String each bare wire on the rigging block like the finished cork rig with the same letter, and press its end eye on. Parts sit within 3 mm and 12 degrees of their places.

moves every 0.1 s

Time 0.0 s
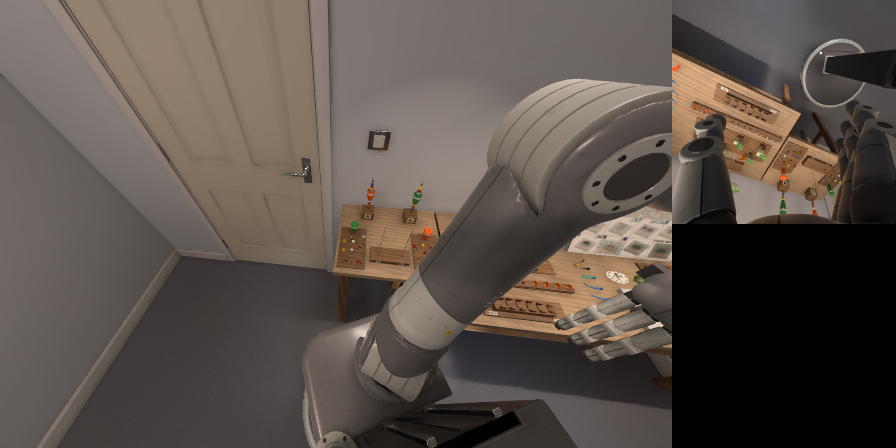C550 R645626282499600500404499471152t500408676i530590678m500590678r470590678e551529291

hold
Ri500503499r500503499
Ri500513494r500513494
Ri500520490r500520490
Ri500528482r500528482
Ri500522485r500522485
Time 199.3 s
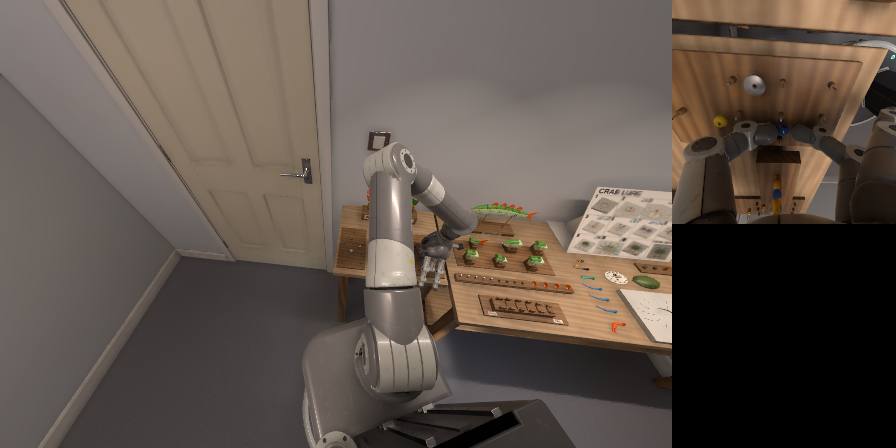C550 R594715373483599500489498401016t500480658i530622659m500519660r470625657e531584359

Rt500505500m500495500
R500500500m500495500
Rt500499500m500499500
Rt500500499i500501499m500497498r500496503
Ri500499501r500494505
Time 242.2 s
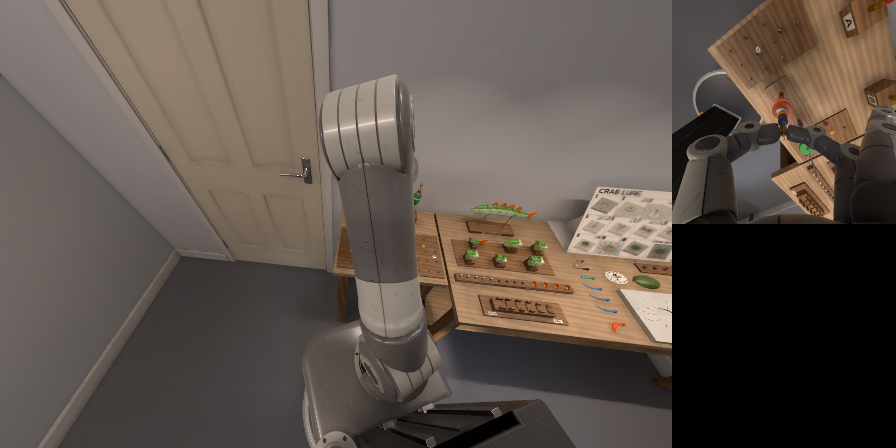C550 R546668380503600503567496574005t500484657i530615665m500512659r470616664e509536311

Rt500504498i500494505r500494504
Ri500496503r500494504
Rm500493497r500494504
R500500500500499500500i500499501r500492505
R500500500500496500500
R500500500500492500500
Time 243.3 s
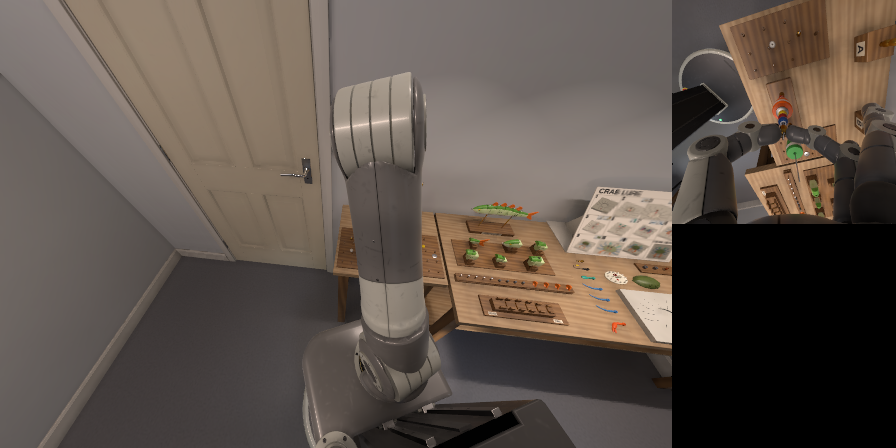C550 R546668380501600504539496592004t500484657i530606671m500512659r470600674e512535311

R500500500500483500500r500496502
R500501500500485500500i500495502r500496502
R500501499500488500500
R500501499500492500500
R500501499500495500500i500496501
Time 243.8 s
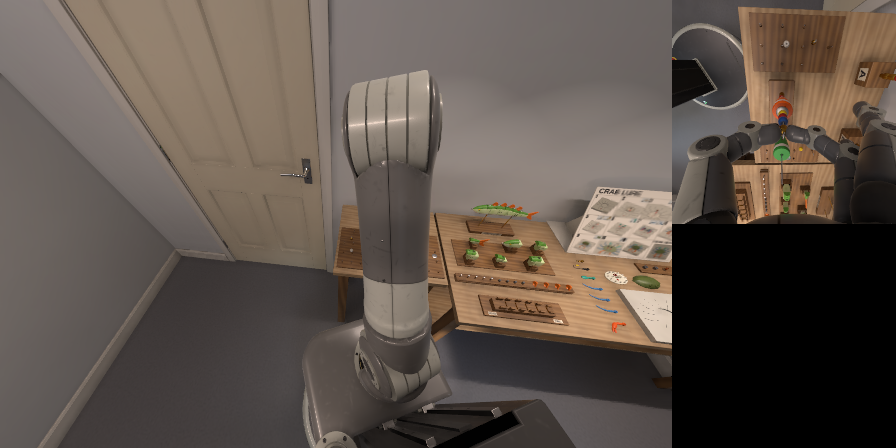C550 R546668380500600504515496599004t500484657i530598675m500512659r470595676e515534310

hold
hold
R500500500500496500500
R499500499500492500500
R500500499500489500500
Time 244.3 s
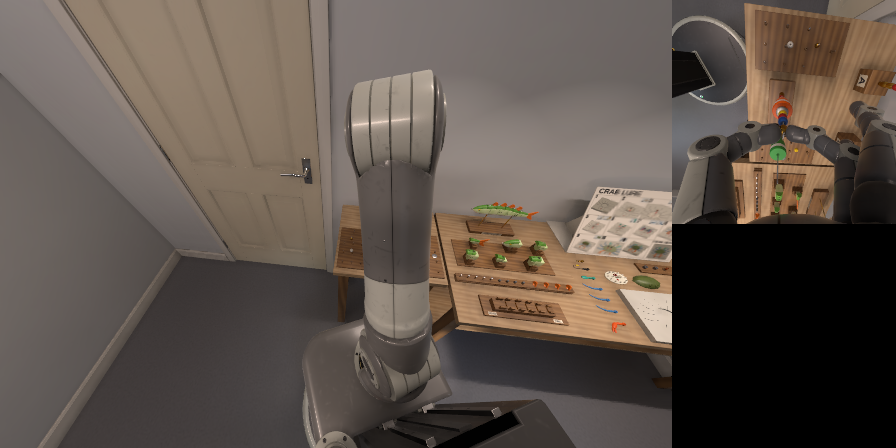C550 R546668380500600504505496600004t500484657i530594676m500512659r470595676e516534310

R500500500500488500500
R500500500500487500500
R500500499500487500500
R500500499500489500500
R500500499500491500500
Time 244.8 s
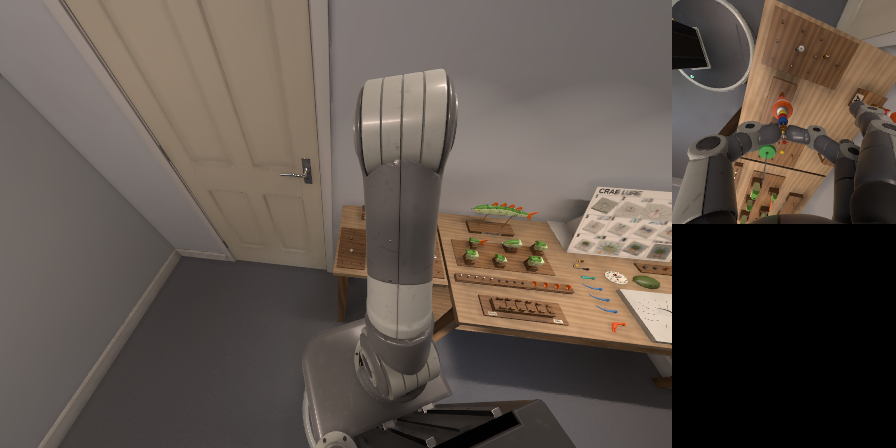C550 R546668379499600504482496598004t500484657i530594676m500512659r470595676e518533309

R501500499500494500500
hold
hold
Rm500495498
Rt500501500m500498499
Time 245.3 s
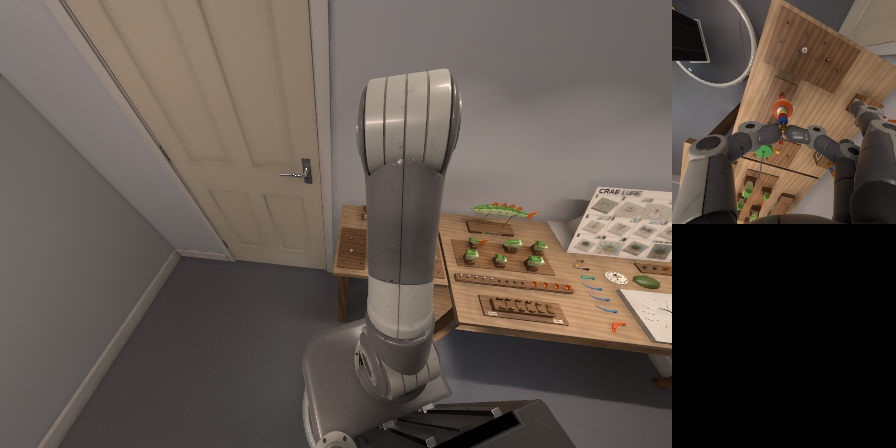C550 R546668379499600504477496597005t500485657i530594676m500513660r470595676e519533309

Rt500499500m500501500
Rt500498500m500502500
R500501500t500496500m500503500
Rt500495500m500504500
Rt500494500i500513493m500507500r500514492
Rt500495500i500517491r500517491
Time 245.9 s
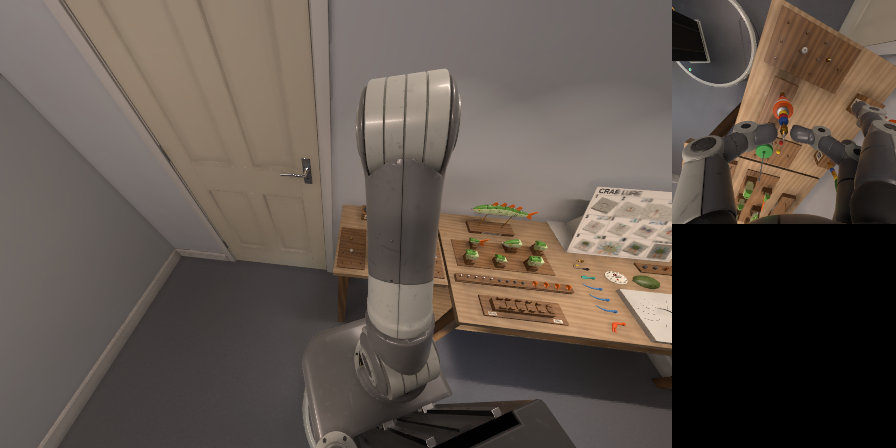C550 R546668379499600504477496597017t500479657i530600673m500519660r470601673e519533310

Ri500522488r500517490
Ri500515491r500516489
Ri500512491r500512490
Rt500499501i500507494r500510492
Ri500507494
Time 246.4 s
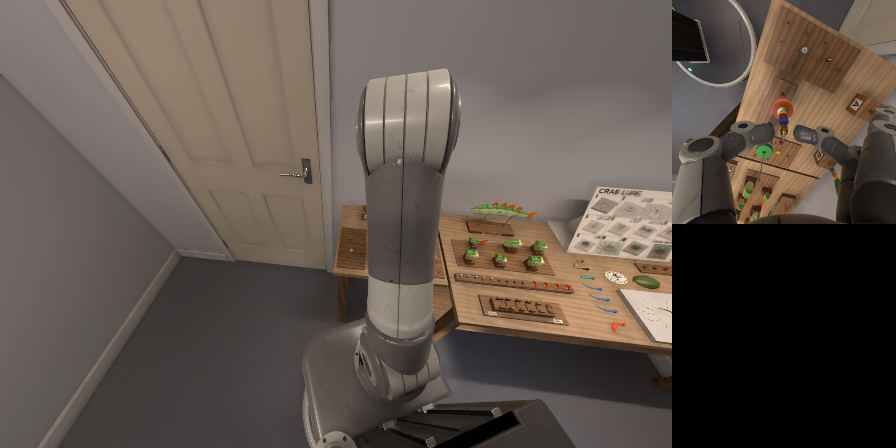C550 R546668379499600504477496597022t500476657i530620661m500522660r470623659e519533310

Ri500505496r500503497
Ri500503497
R500498500t500503500m500497500
R500491499t500505498i500500499m500493497r500499501
R500483499t500503500i500501499m500497500r500501500
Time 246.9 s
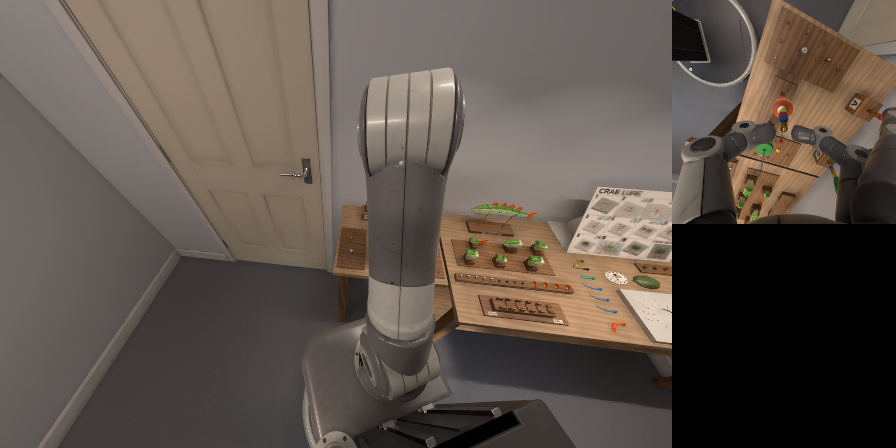C550 R546665379499600504477496597016t500479657i530623658m500518659r470624657e519532308

R499474500500502500500t500506497i500498502m500492496r500498502
R497470501500504500500t500500501i500502499m500501502r500501499
R491476502500510500500t500503499i500497502m500494498r500497502
R487486503499515500500t500498501i500501499m500504502r500502499
R486494504499517500500
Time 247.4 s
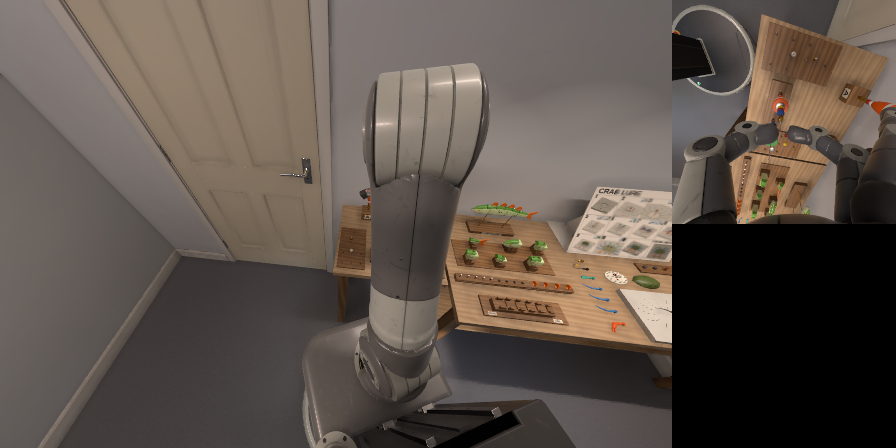C550 R542654380499600504494496600011t500481657i530623658m500515658r470623658e519529300

R486499504499518500500t500498501
R487500502500518500500m500502501
R487500502500518500500
R487500503500518500500
R487503503499517500500e488503504
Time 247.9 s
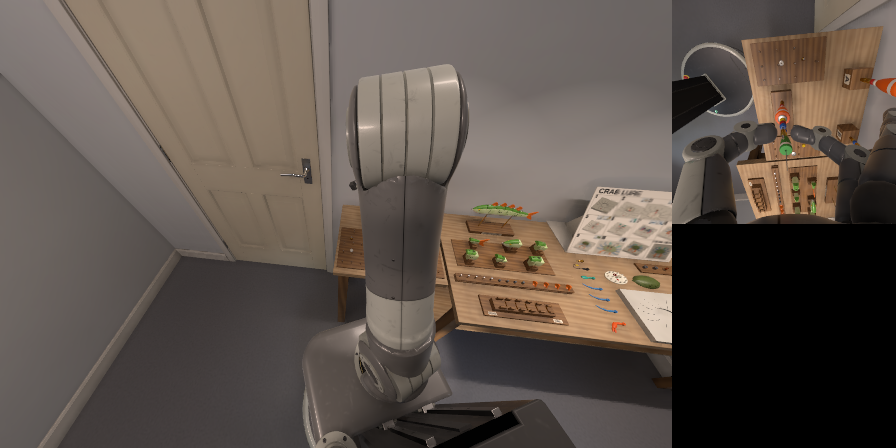C550 R534654382501600503529497596016t500479658i530625657m500518660r470625657e515530300

R486513503499517500500
R484525504500517501500
R484533504500517501500
R485536504500516500500
R485537504501515500500
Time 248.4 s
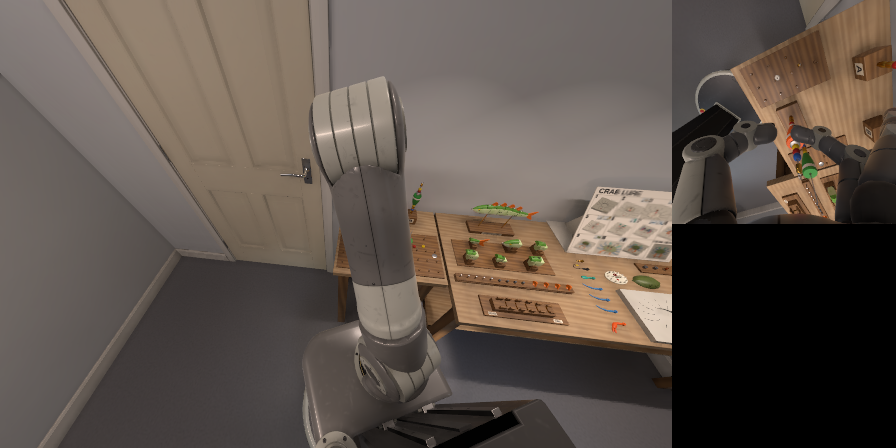C550 R527667384501600502556498583016t500479658i530625657m500518660r470625657e505536310

R484538503501515500500
R485538502501514500500
R486538502501512501500
R487537502500512501500
R488537502500511500500e483523521
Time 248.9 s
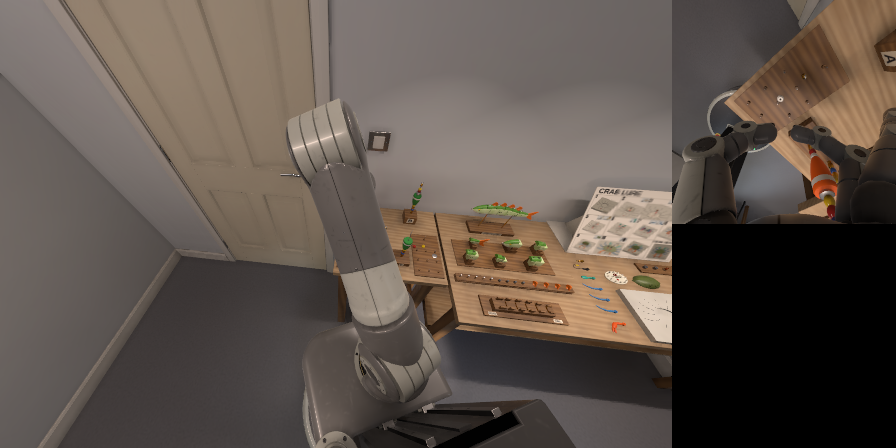C550 R519688385502600501575498566016t500479658i530625657m500518660r470625657e496546323

R491538501501507500500
R495538500501504500500
R499531500
R501523501501500501500
R501514501
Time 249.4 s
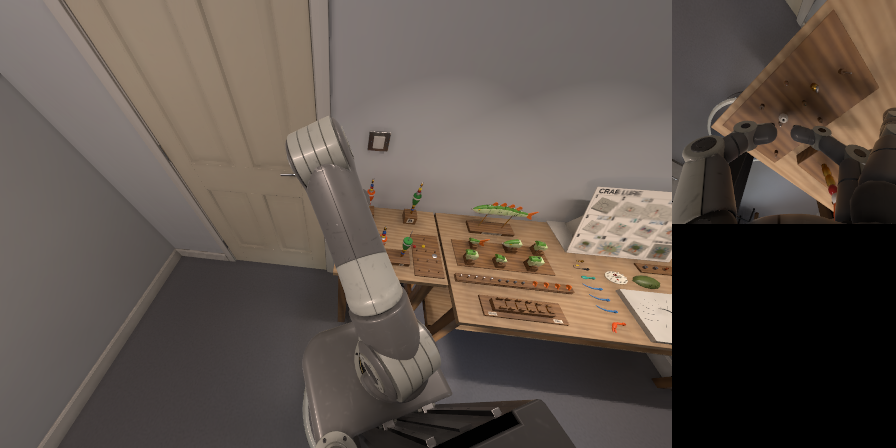C550 R516708386502600501580498560016t500479658i530625657m500518660r470625657e493557333

R501507500
R500503500
R499502500
R500502500
hold
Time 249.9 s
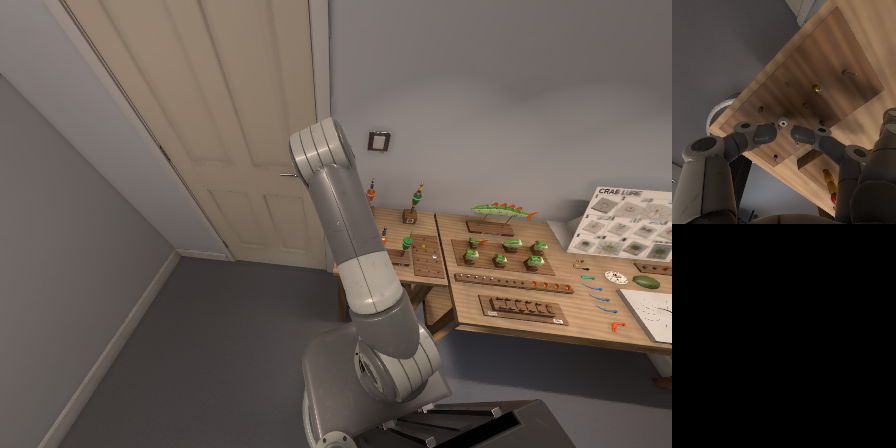C550 R516709386501600501580498560016t500479658i530625657m500518660r470625657e493559335

hold
hold
R500502500
R500504499
R501507499
R501510500
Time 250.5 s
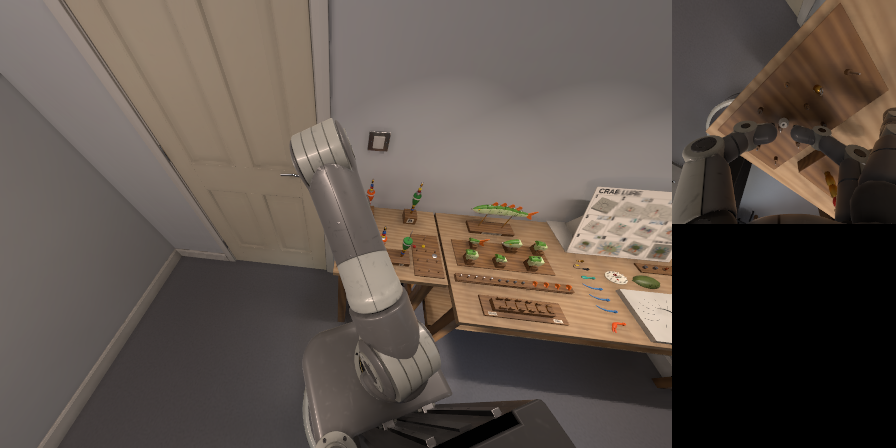C550 R516711386501600501580498560016t500479658i530625657m500518660r470625657e494560336

R500510500
R500508500
R500505500
R500503500
hold
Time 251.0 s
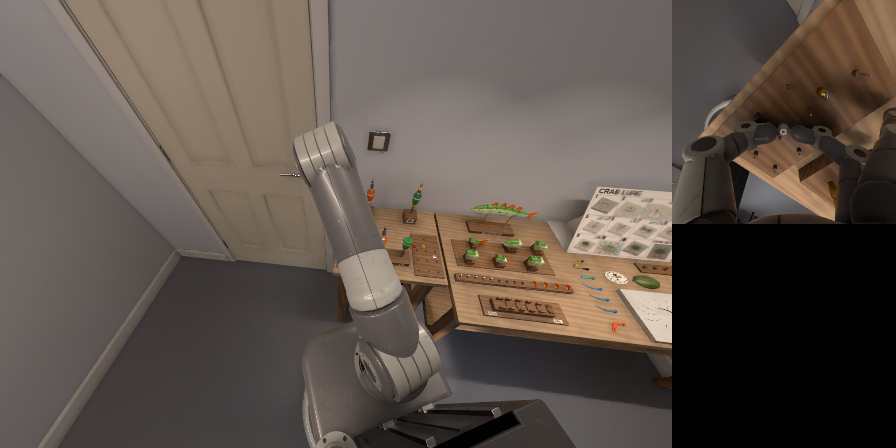C550 R516715386501600501580498560016t500479658i530625657m500518660r470625657e494562338

hold
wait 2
Rt500505500m500496500
R500501499t500506500
Rm500495500
R500500500t500499500m500500501
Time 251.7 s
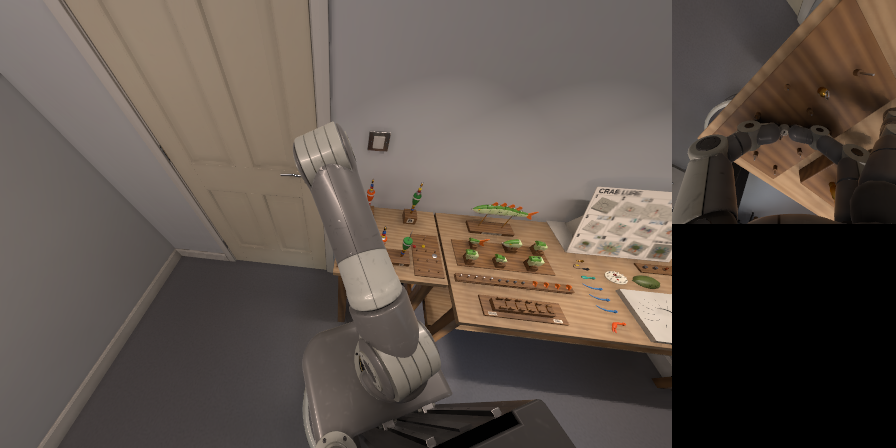C550 R516715386501600501580498560009t500483658i530625657m500516660r470625657e494562338

Rt500500499i500497502m500497499r500497503
Ri500493506m500497498r500493506
Rt500502499i500493506r500493506
Ri500494505
Ri500493505r500495504
Ri500494504r500495503
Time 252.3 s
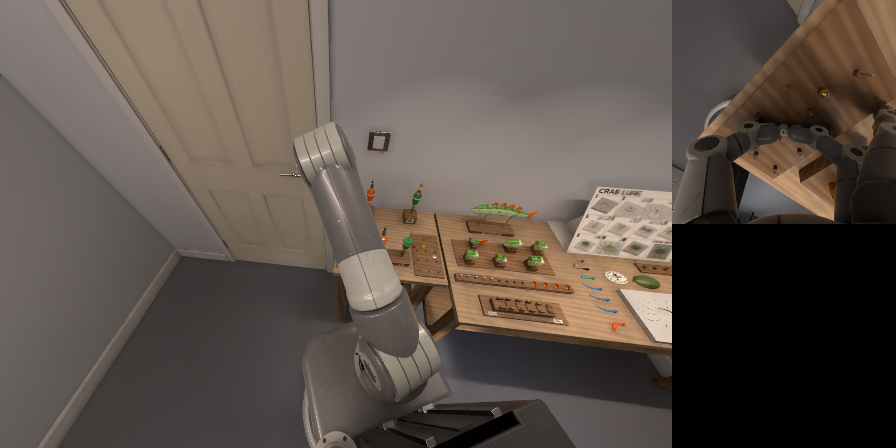C550 R516715386501600501580498560009t500483658i530616664m500515660r470617663e494562338

Ri500495504r500496503
Ri500496503r500497502
R500498499r500497502
R500495499
R500492499
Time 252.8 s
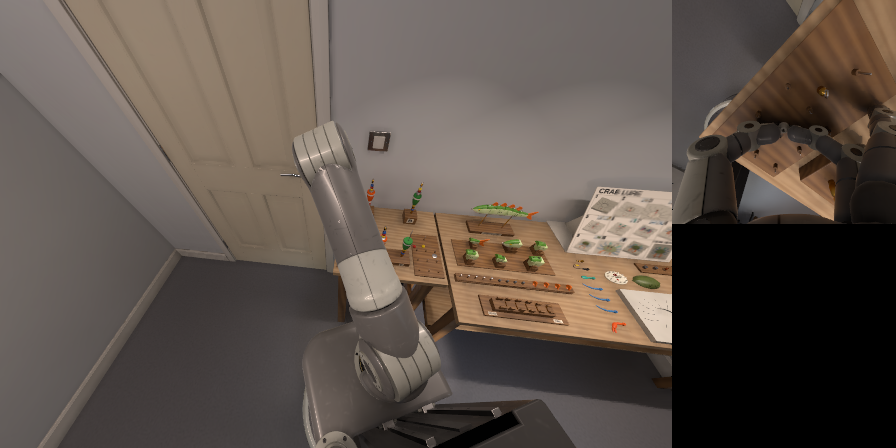C550 R516714385502600502580498560008t500483658i530612667m500514659r470611667e494561338

R500490500m500498500
R500487500
R500486500
R499490500t500502499
Rm500498499
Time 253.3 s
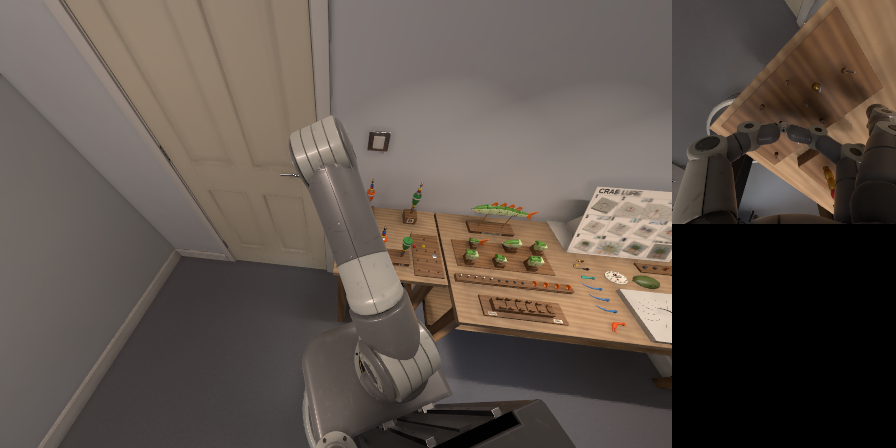C550 R516708386501600502580498560008t500483658i530611667m500514660r470611667e493557334

hold
hold
R501492500
R501484500
R501482500500498500500
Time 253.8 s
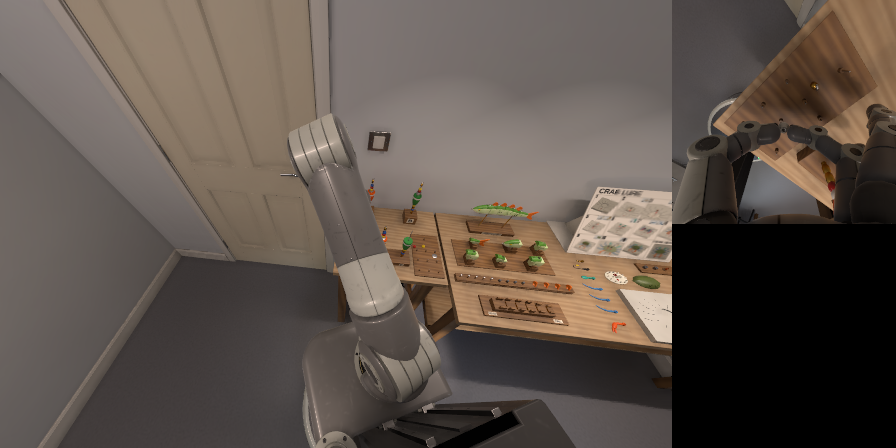C550 R516704385501600502580498560008t500483658i530611667m500514660r470611667e493555332

R502482500500496500500
R502476500500495500500
R503469500500493500500
R506467499500491499500
R510469499499490499500
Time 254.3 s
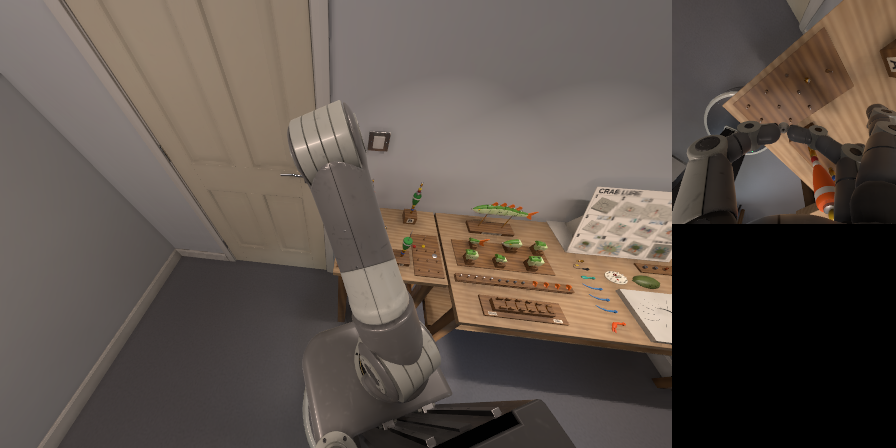C550 R518690385502600503572497569008t500483658i530611667m500514660r470611667e496546323

R513471499499490500500e510485484
R516472498500489500500
R517472497500489500500
R517472497499489500500
R516472497499489500500
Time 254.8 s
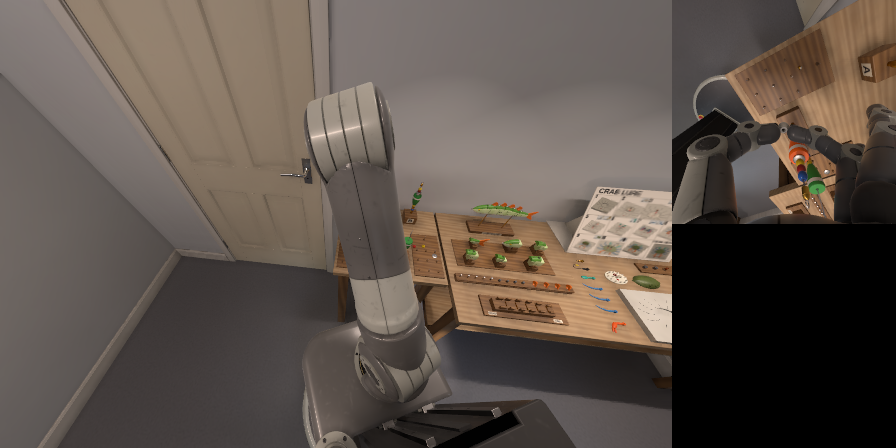C550 R526674384501600503557497582008t500483658i530611667m500514660r470611667e504538314

R515472497500488499500
R517473496500488499500
R519476496499487500500
R521481497499484500500
R522486497500483500500
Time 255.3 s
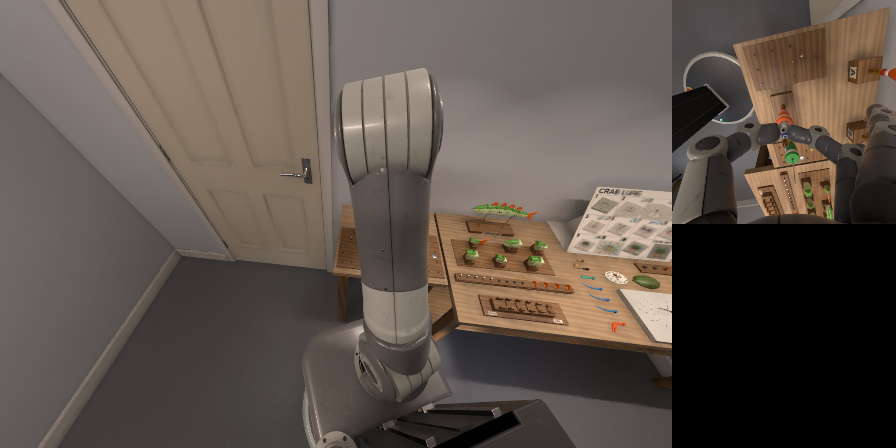C550 R536660382500600503533497594008t500483658i530611667m500514660r470611667e513532305

R523489496500484500500
R526492494500485499500
R530496495500487499500
R533499495500488500500
R534500496500488500500
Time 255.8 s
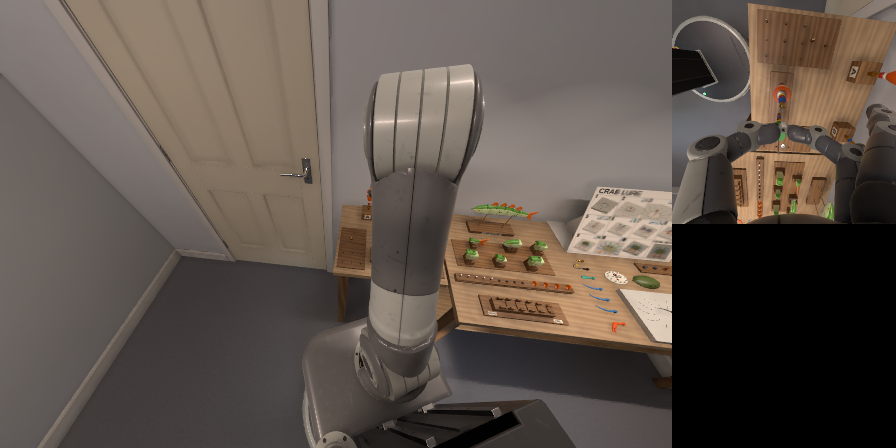C550 R552657379500600504506496600008t500483658i530611667m500514660r470611667e521530303

R533500496500489500500
R532503496500490499500
R530506495500491499500
R524507496500493499500
R517507497500496500500
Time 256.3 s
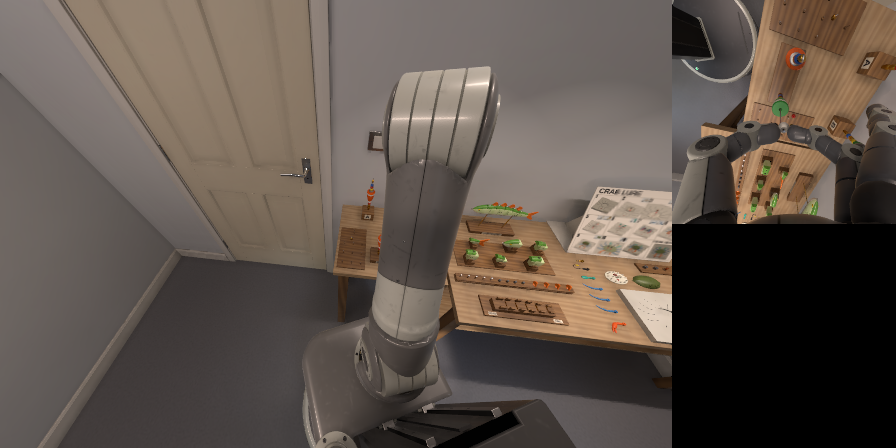C550 R568659377499600504487496599008t500483658i530611667m500514660r470611667e526532307

R509507499
R503507500
R499505500
R499504499
hold
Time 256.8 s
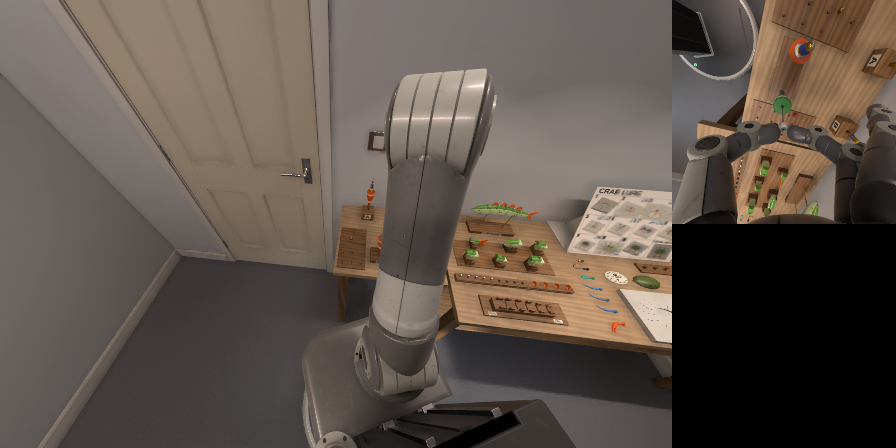C550 R571662377499600504486496599008t500483658i530611667m500514660r470611667e527533310

R500502500
hold
R500500500
hold
hold
R501501500
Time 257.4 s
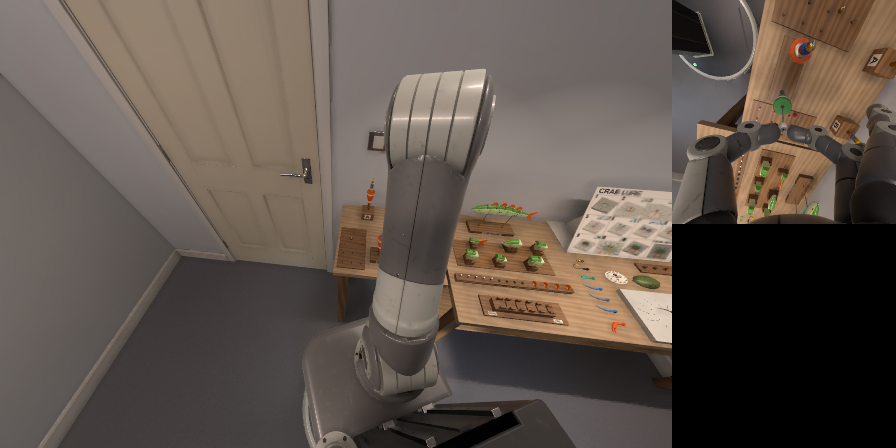C550 R571663377499600504486496599008t500483658i530611667m500514660r470611667e527533310

R501502500
R501503500
R500503500
R499504500
R499504500
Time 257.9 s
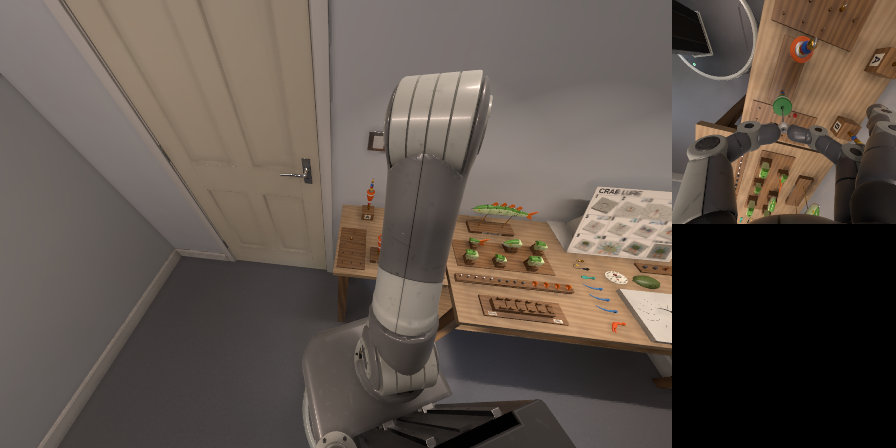C550 R571664377499600504486496599008t500483658i530611667m500514660r470611667e528533311

R500505500
R500505500
R500505500
R500504500
R500504500t500501500m500497498
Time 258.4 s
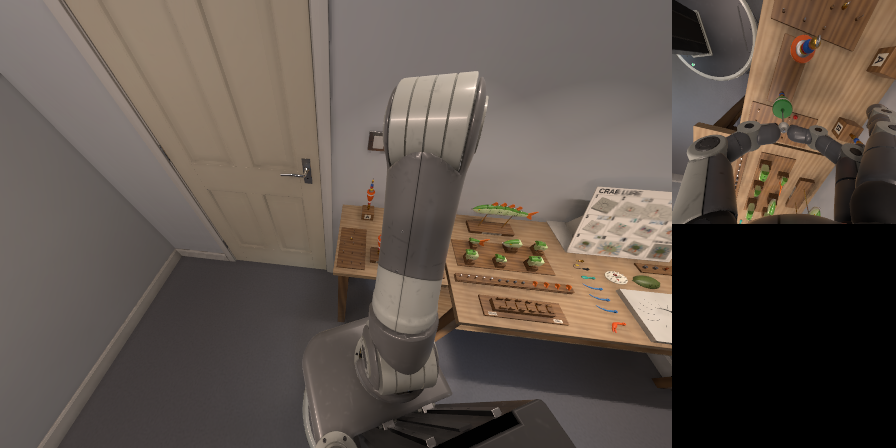C550 R571667377499600504486496599008t500483658i530611667m500514660r470611667e528534313

R500504500
hold
hold
hold
R500500500m500499500
Rt500500499m500500501
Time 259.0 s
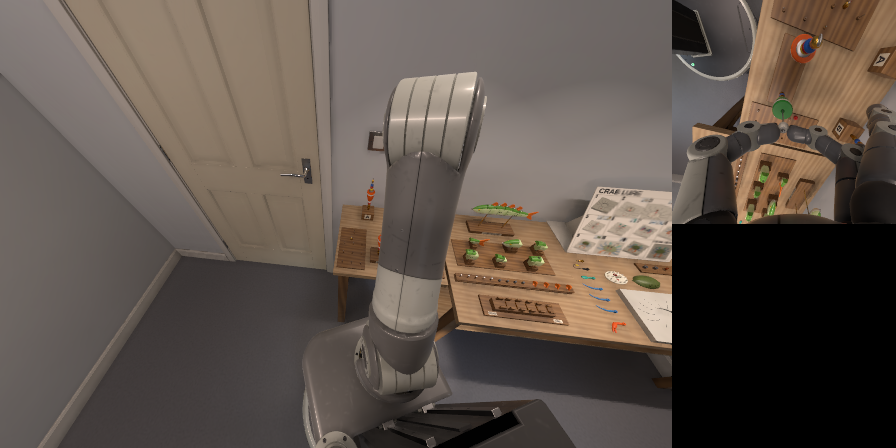C550 R571668377499600504486496599008t500483658i530611667m500514659r470611667e528535314

R500500500500499500500t500498500m500502500
Rt500497500m500503499
Rt500495500i500501499m500505499r500501499
Rt500492500i500507495m500508500r500507495
Rt500493500i500510492m500507501r500510493
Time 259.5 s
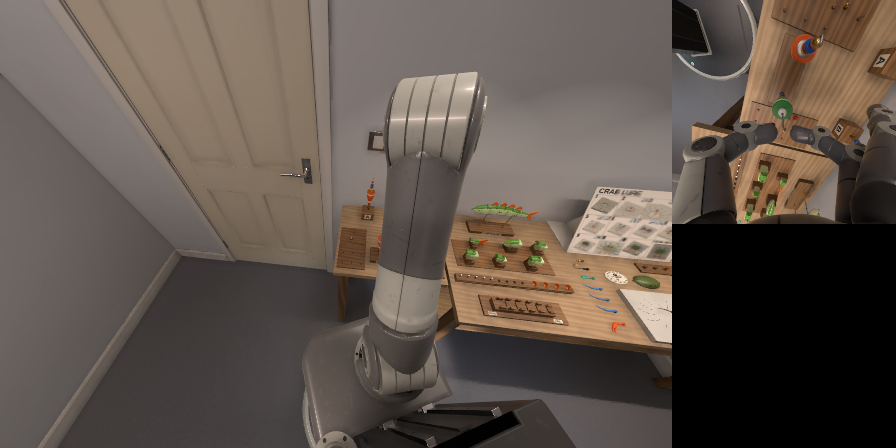C550 R571668377499600504485496599017t500479658i530613666m500519659r470612666e528535314

Ri500510492m500505501r500510492
Ri500507494r500507494
Ri500505496r500504496
Rr500503497
hold
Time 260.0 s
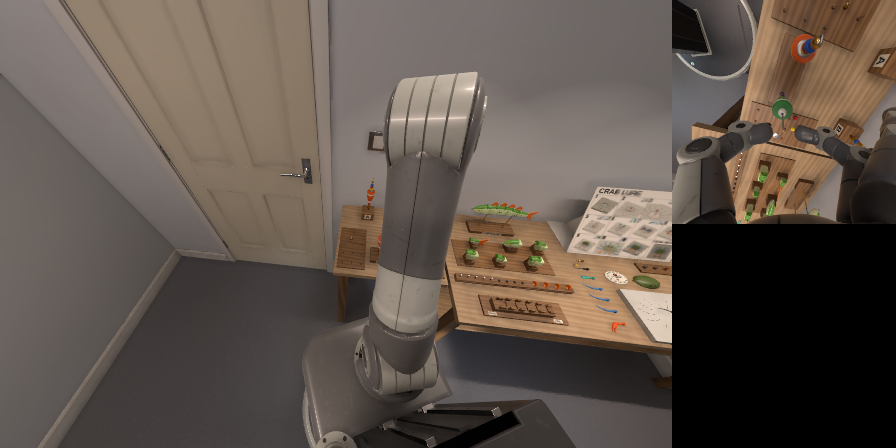C550 R571668377499600504485496599026t500474658i530624657m500523660r470623658e528535314

hold
hold
R500491500t500502499m500498499
R501481500t500505498i500495504m500493497r500498502
R507474500500497501500t500502499i500499501m500497499r500500501e500494488
R516472501500493502500t500505498i500495504m500493497r500497503
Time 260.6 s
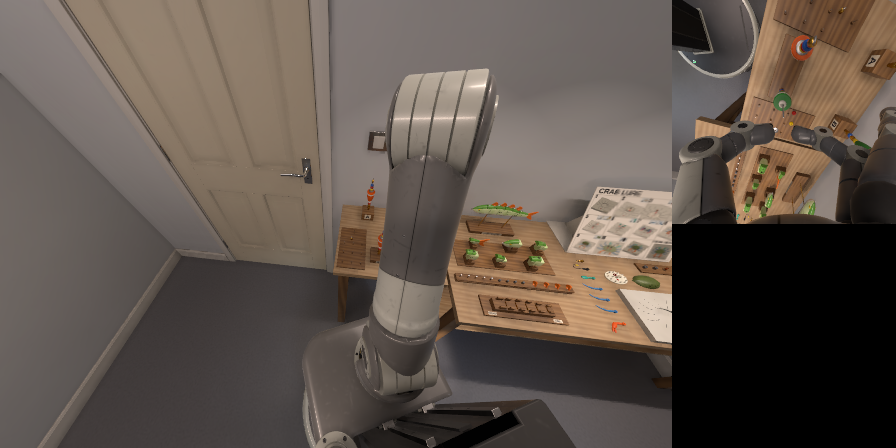C550 R572661377499600504483496599020t500476657i530622659m500519658r470624658e528533310

R527481502499489504500t500499501i500503498m500503502r500501499
R535494502499485505500r500501499
R536508502499485505500
R534518502499487504500
R528527502499489504500
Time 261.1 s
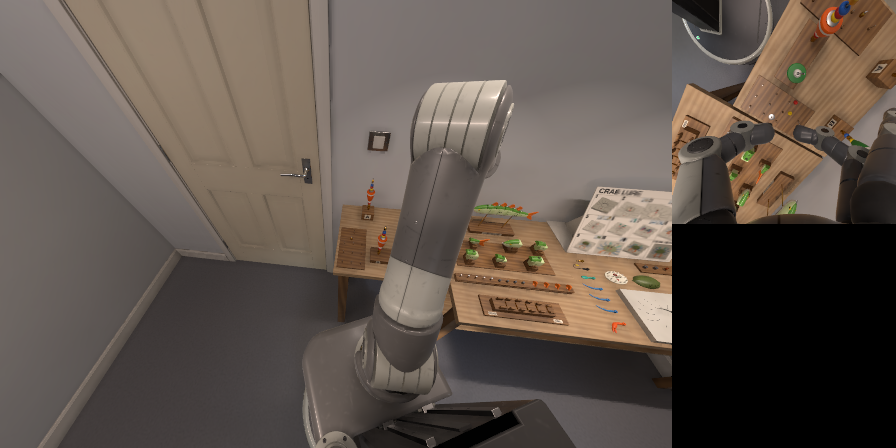C550 R590661378489599501458495591023t500476657i530625657m500522660r470625657e538537318

R524533502499491503500
R523536501500493502500
R522537501500494501500
R520538501500494501500
R518539501500494501500
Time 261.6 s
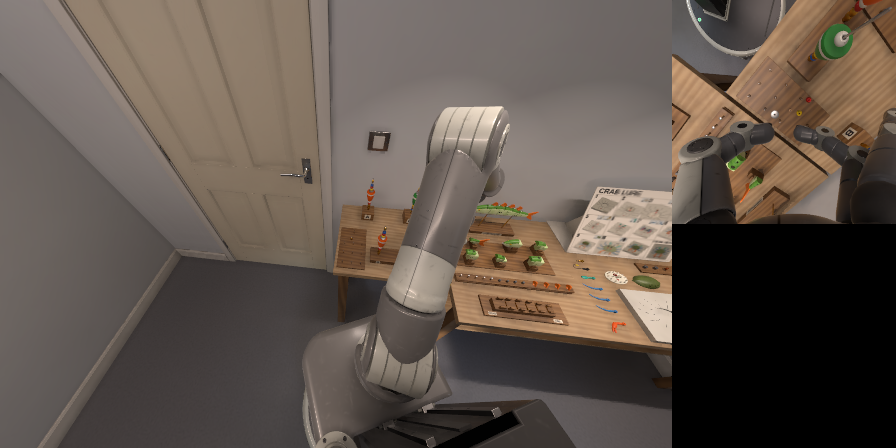C550 R601679379485599497447495585023t500476657i530625657m500522660r470625657e552550331

R517538501500495501500e519526519
R515538501500496501500
R511539501500497500500
R507539500501498500500
R502532500
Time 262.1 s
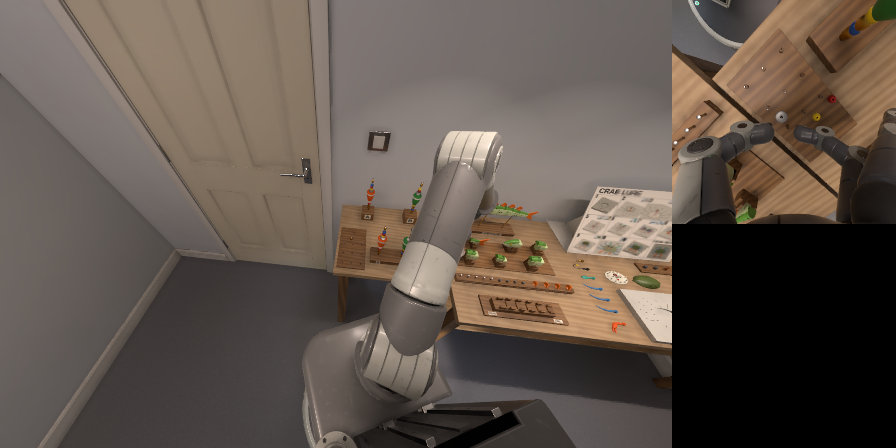C550 R609703379483598495441494580023t500476657i530625657m500522660r470625657e562565340

R500523500
R499514500
R499508499
R500504499
R500502499
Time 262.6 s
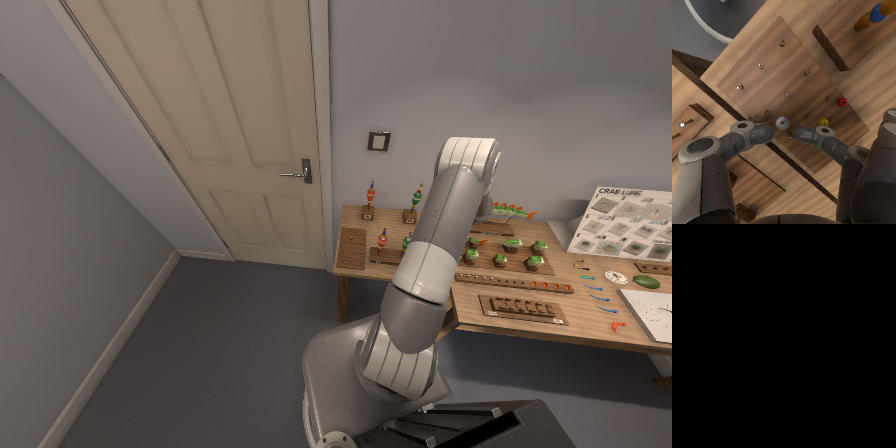C550 R608709379483599496441494580023t500476657i530625657m500522660r470625657e564569343

R500501500
hold
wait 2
R501502500
R501505500
R501507500
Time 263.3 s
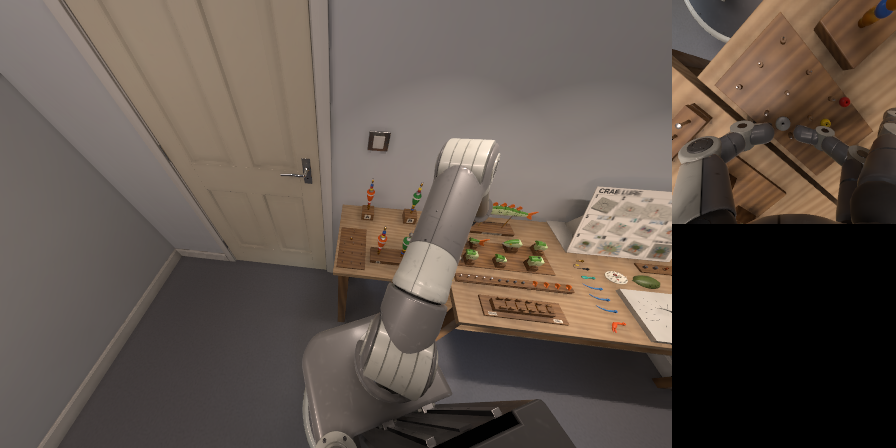C550 R609711379483599496441494580023t500476657i530625657m500522660r470625657e565570343

R500507500
R500506501
R500504501
R500502501
hold
hold
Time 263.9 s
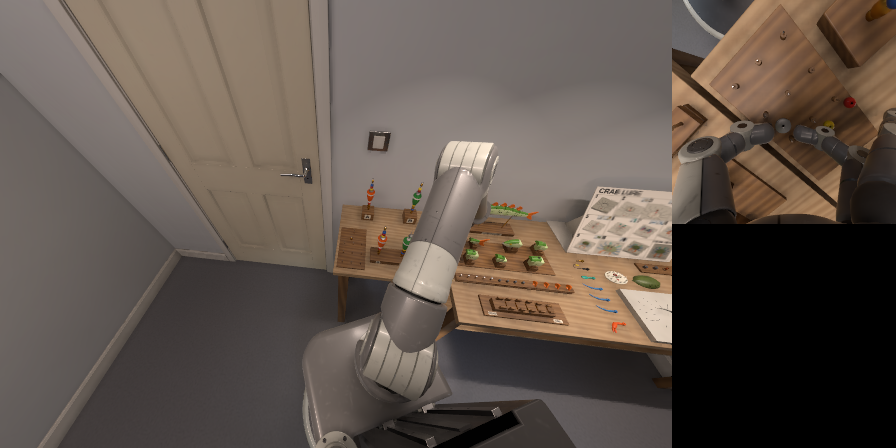C550 R609713379484599496441494580023t500476657i530625657m500522660r470625657e566572344

R500501500
hold
R500502500
R499504500
R499504500
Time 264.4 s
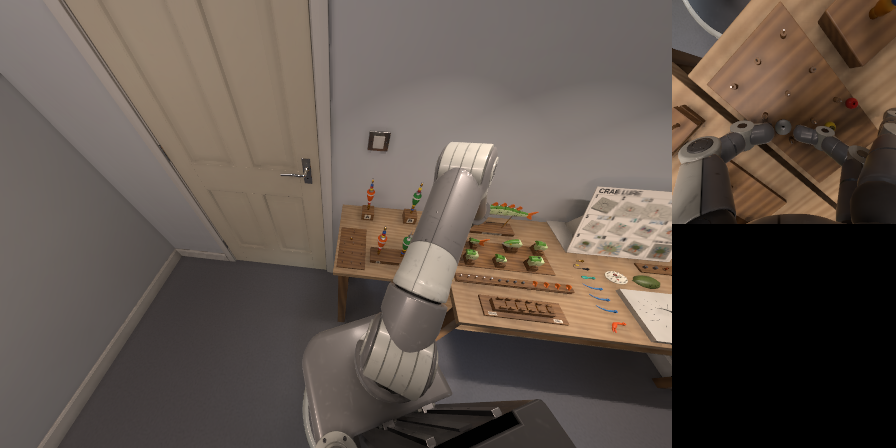C550 R609715379484599496441494580023t500476657i530625657m500522660r470625657e566573344

R500503500
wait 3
R500500500
Rt500505500m500496500
Rt500506500m500495500
Rm500495500
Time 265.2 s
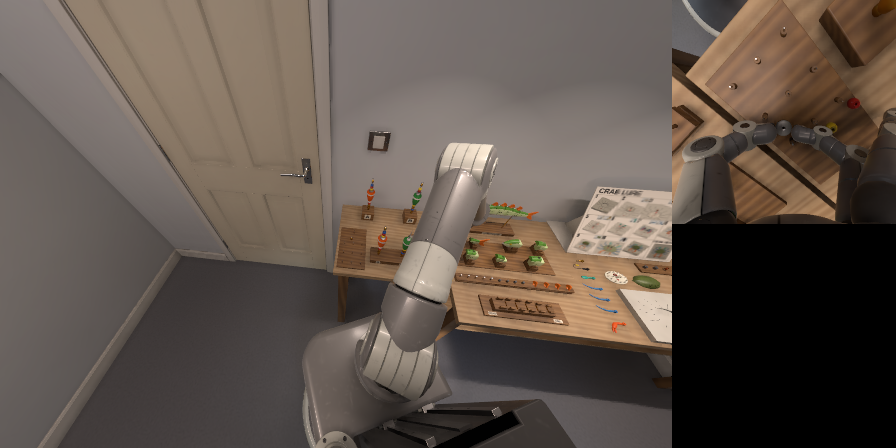C550 R609715379484599496441494580016t500480658i530625657m500518660r470625657e566573344

R500500500t500504500m500495500
Rt500498500m500499500
Rt500500499i500498501m500497498r500498502
Ri500494505m500495497r500493506
Rt500503499i500493506m500494498r500493506
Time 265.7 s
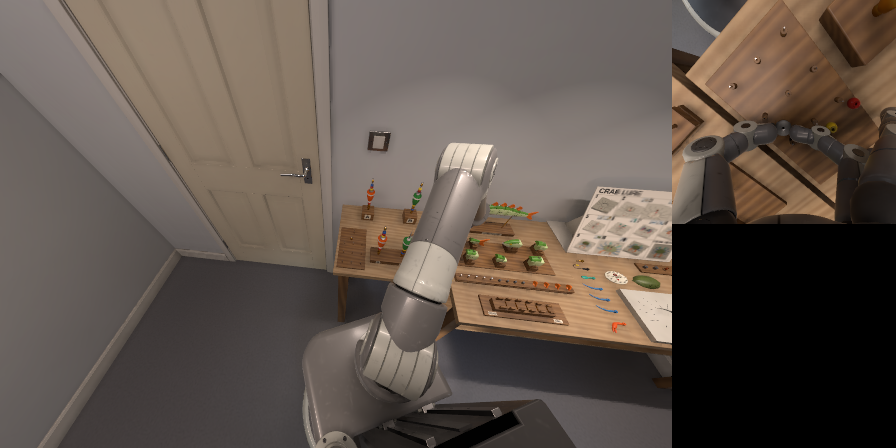C550 R609715379484599496441494580014t500479658i530621660m500517660r470621660e566574344

Ri500492506m500495498r500492506
Ri500492506r500492506
Ri500492506r500492506
Ri500492505r500492505
R500498499i500492505r500492505
